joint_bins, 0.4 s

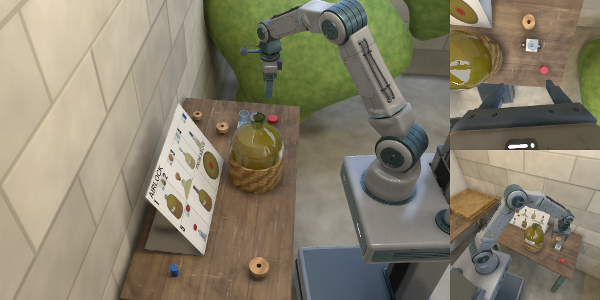R joints 41 34 -16 93 11 55 -61, 388 -432 949, 0 0 -100, 0 -100 0, 88. Torso joints 500. Base. Camera 559 916 1952, -1 -72 -70, -100 3 -2

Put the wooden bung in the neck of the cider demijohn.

120 172 135 82 133 130 146 185 128 128 128 128
